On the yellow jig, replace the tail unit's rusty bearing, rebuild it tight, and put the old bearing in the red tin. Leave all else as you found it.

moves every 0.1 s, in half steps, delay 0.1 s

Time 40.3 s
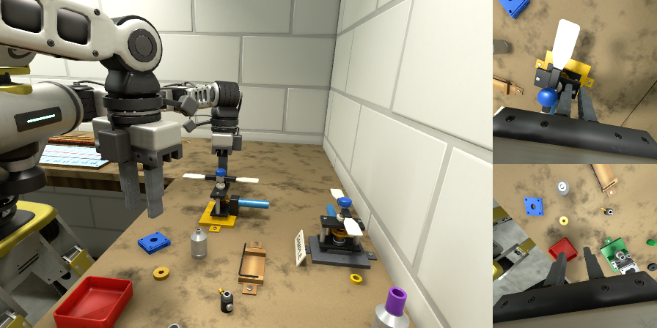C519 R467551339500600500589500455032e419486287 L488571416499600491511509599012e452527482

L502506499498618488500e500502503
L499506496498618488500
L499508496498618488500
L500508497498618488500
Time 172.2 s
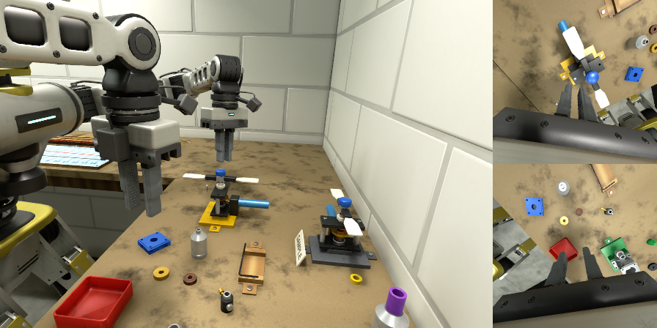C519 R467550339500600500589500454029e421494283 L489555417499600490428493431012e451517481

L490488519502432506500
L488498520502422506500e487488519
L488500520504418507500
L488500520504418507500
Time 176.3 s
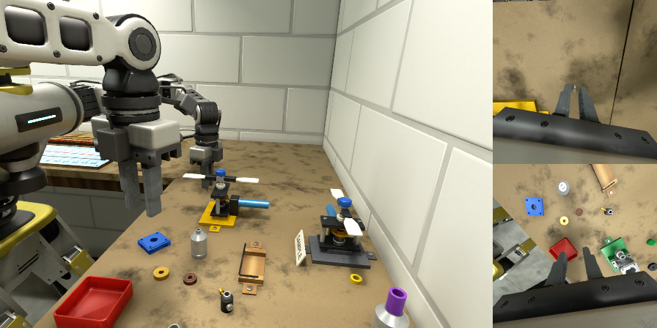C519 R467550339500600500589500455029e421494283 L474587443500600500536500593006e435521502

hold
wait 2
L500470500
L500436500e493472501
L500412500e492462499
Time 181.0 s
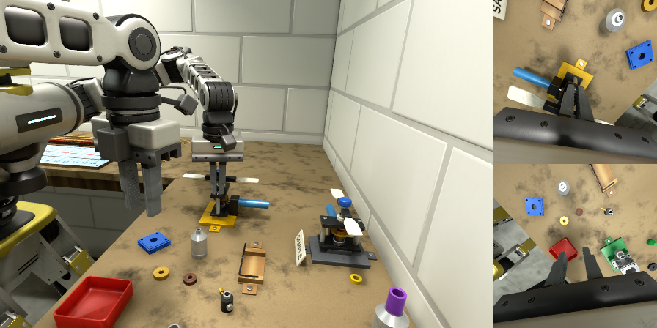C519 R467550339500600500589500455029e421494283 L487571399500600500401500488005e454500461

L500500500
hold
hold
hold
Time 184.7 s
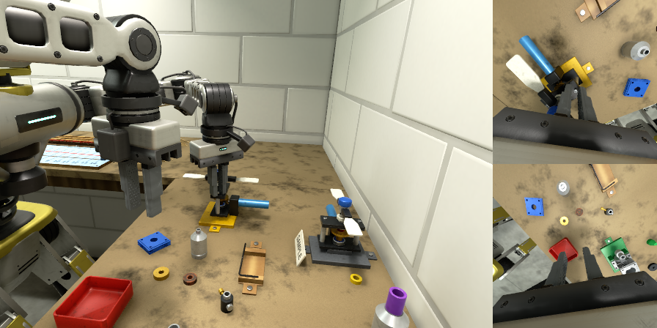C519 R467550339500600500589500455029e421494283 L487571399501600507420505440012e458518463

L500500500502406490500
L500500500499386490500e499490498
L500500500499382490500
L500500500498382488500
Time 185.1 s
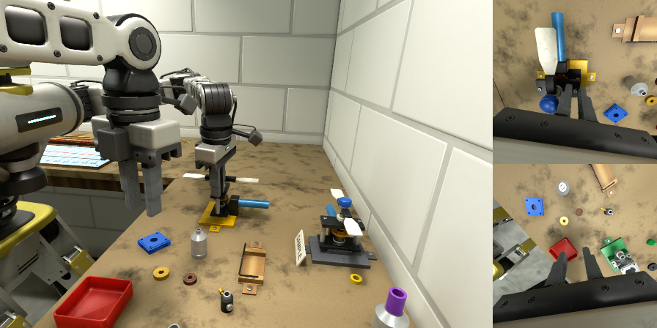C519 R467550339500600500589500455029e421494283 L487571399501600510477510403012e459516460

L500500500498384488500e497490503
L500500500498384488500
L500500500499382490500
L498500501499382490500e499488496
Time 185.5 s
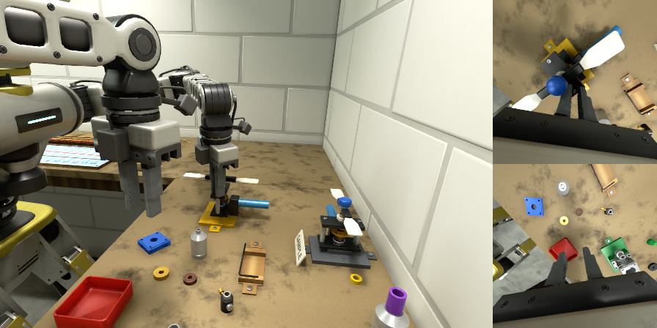C519 R467550339500600500589500454029e421494283 L487571399501600509562507422012e458514461

L500500500500384487500
L500500500500384487500
L500500500498382488500e499490496
L500500500498382488500
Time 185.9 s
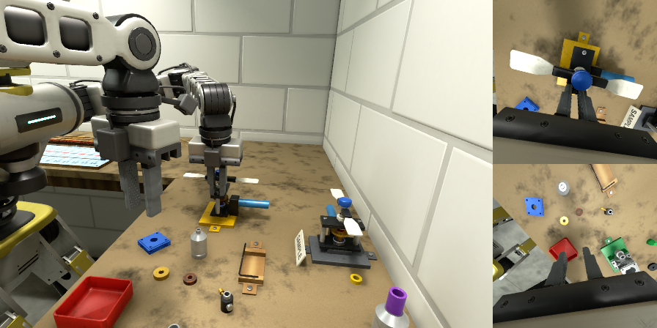C519 R467550339500600500589500455029e421494283 L487571399501600510600499500012e458513460

L499500498498384488500e497486497
L500500500497384490500
L500500500498382488500
L500500500499382490500e496486495
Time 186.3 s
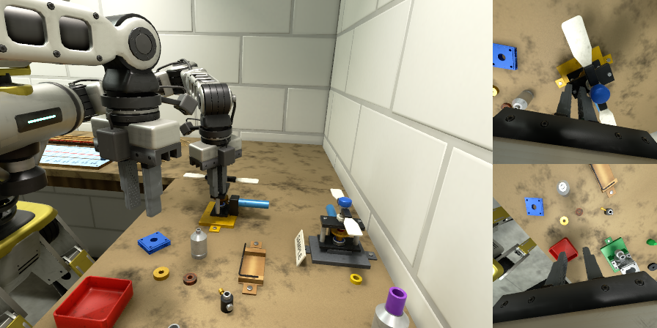C519 R467550339500600500589500455029e421494283 L487571399501600509562492578012e457510460

L500500500499382490500
L500500500498384488500e496484495
L500500500498384488500
L500500500498382488500
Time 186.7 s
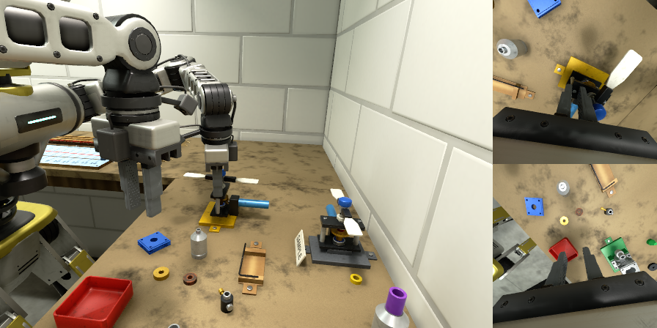C519 R467550339500600500589500455029e421494283 L487571399501600510477491597012e457507459

L500500500498382488500e495482497
L500500500498384488500
L500500500499384490500
L500500500498384488500e494480492
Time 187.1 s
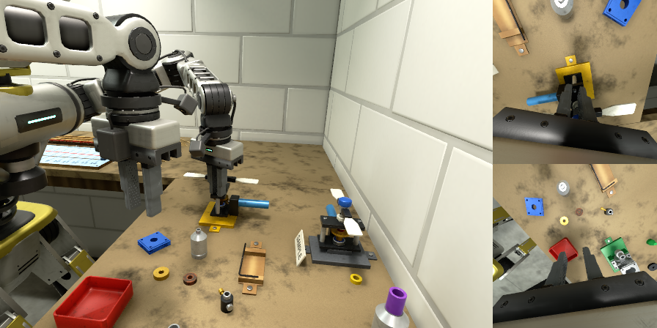C519 R467550339500600500589500455029e421494283 L487571399501600510410497543012e456503458

L500500500498390488500
L500500500499432493500
hold
L500500500500498500500
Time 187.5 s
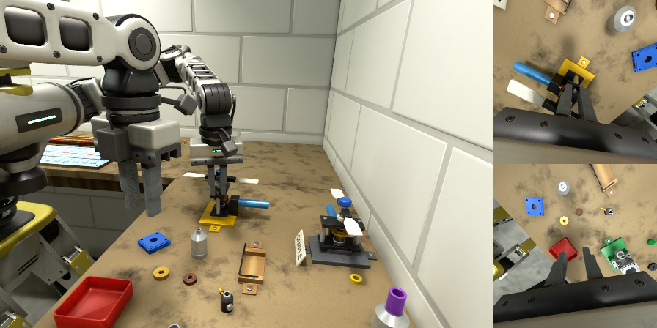C519 R467550339500600500589500455029e421494283 L487571399501600510402503481012e455500457

hold
L500500500500500500488
hold
hold
hold
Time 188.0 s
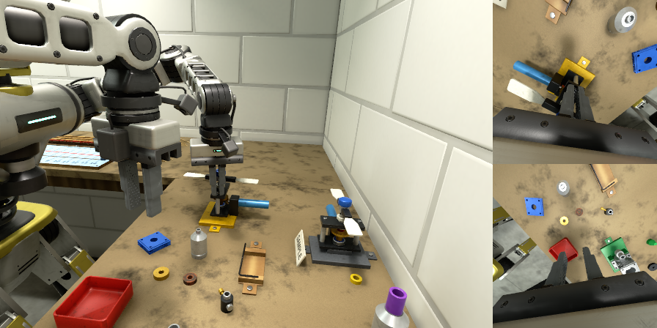C519 R467550339500600500589500455029e421494283 L487571399501600510402503480006e455500457

L500500500500508500500
L500500500501550504500
L500500500501594510500e504512505
L500500500500612513500
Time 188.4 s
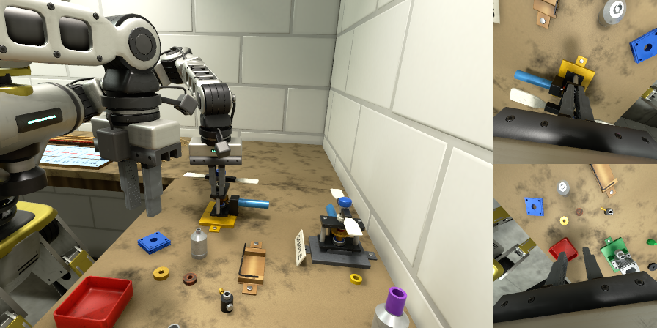C519 R467550339500600500589500455029e421494283 L487571399502600510400501507006e455501457

L500500500502616512500
L500500500502618512500e505516503
L498500501502618512500
L498500501502616512500
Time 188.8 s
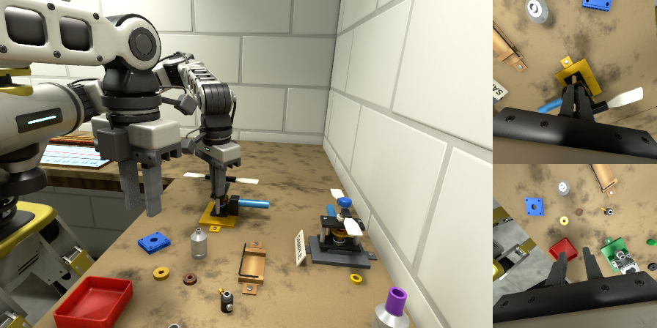C519 R467550339500600500589500455029e421494283 L487571399502600510443493582006e456505458

L498500501503616513500e504512502
L498500501503616513500
L498500501502616512500
L498500501502618512500e501508502
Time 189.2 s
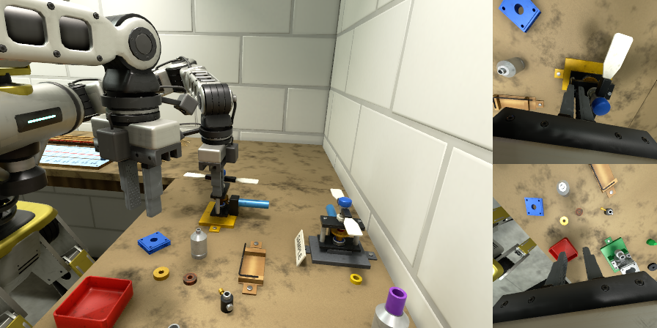C519 R467550339500600500589500455029e421494283 L487571399502600509528491595005e457508459

L498500501505618512500
L498500504505616512500
L500500503502616512500
L500500503502618512500e501506502
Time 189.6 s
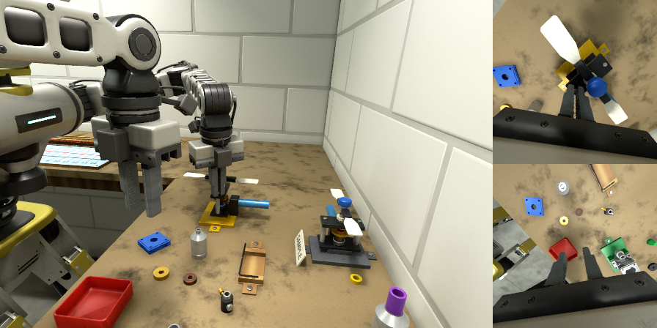C519 R467550339500600500589500454029e421494283 L487571399501600509593495537006e458511460

L500500503502618512500
L500500503502616512500
L500500503502616512500e501508502
L500500503502618512500
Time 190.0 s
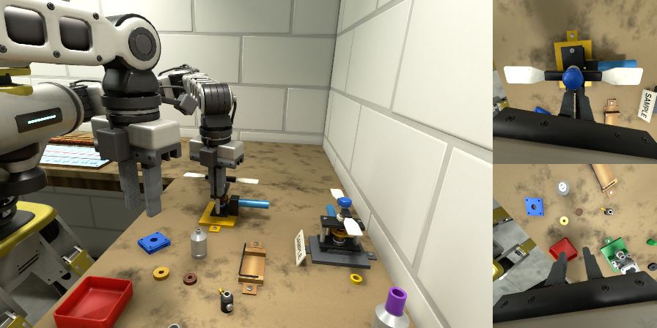C519 R467550339500600500589500455029e421494283 L487571399501600509587504451005e458513460

L500500503502618512500
L501500502502616512500e500506503
L501500502501616510500
L501500502502616509500
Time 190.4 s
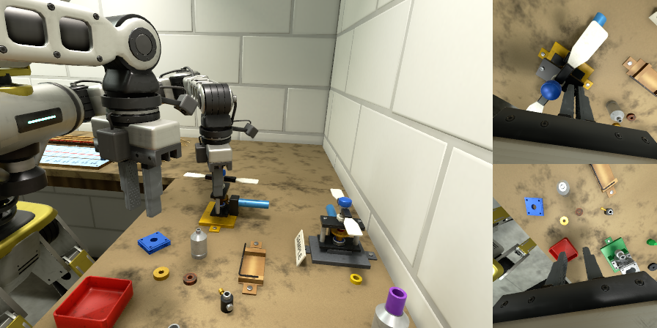C519 R467550339500600500589500455029e421494283 L487571399501600509515509402005e458515460

L501500502503618510500e500502500
L501500502502618512500
L501500502501600510510
L501500502501518502507
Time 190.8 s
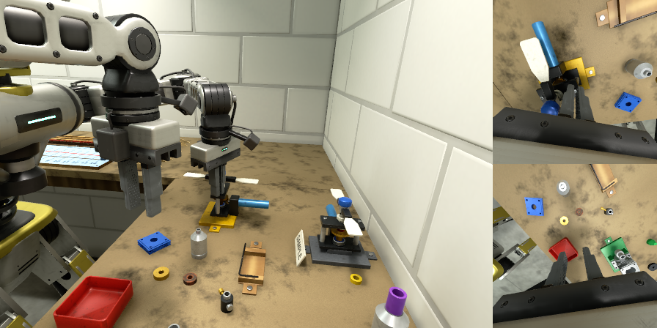C519 R467550339500600500589500455029e421494283 L487571399501600509433507426005e459517461

L501500502500430494500e499490498
L499500498499390490500
L497500500500382487500
L499500498498382488500e499490498
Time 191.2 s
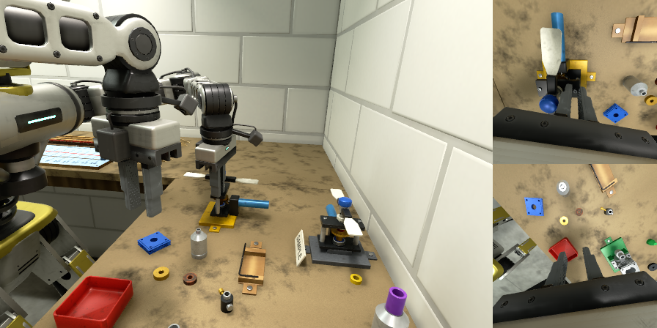C519 R467550339500600500589500455029e421494283 L487571399501600510477510403012e459516461

L500500500498382488500
L500500500498382488500
L500500500498384488500e499490498
L500500500499384490500
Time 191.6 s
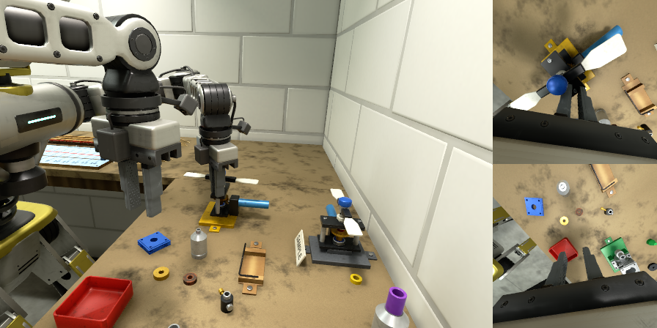C519 R467550339500600500589500455029e421494283 L487571399501600509562506422012e458515461

L500500500499382490500
L500500500498382488500e497486497
L500500500498384488500
L500500500499384490500
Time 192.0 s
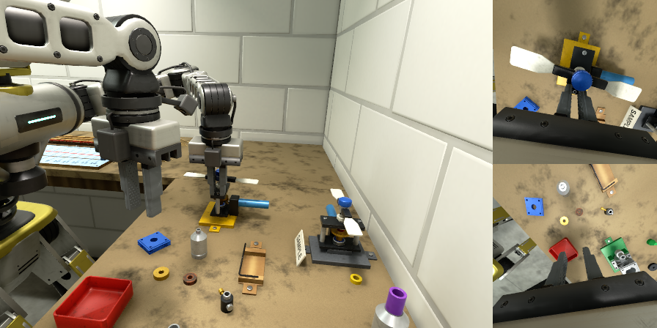C519 R467550339500600500589500455029e421494283 L487571399502600510600498500012e458512460

L500500500498382488500e499490496
L500500500498382488500
L500500500499384490500e496486498
L500500500499384490500
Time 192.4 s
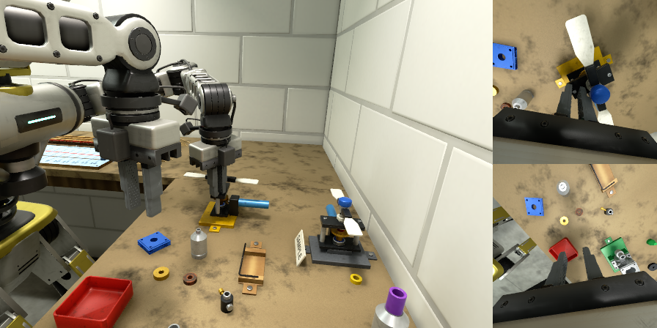C519 R467550339500600500589500455029e421494283 L487571399501600510562492578012e457510460

L500500500498382488500
L500500500498382488500e496484498
L500500500498384488500
L500500500498384488500
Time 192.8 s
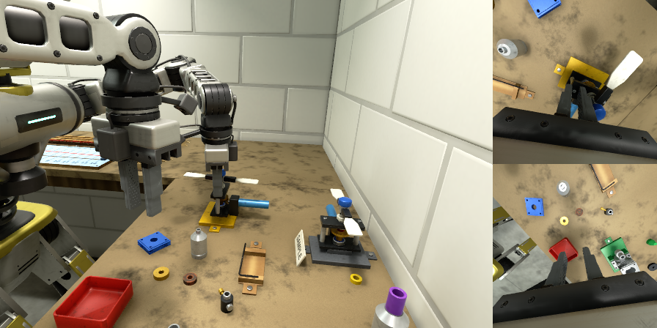C519 R467550339500600500589500455029e421494283 L487571399501600510477491597012e457507459

L500500500499382490500e495484494
L500500500499382490500
L500500500498384488500
L500500500498384488500e493480495
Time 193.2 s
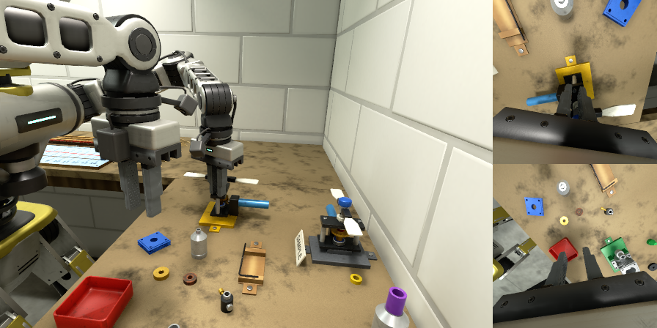C519 R467550339500600500589500455029e421494283 L487571399501600510410497543012e456504458

L500500500499390490500
L500500500499432493500
L500500500500478497500
hold
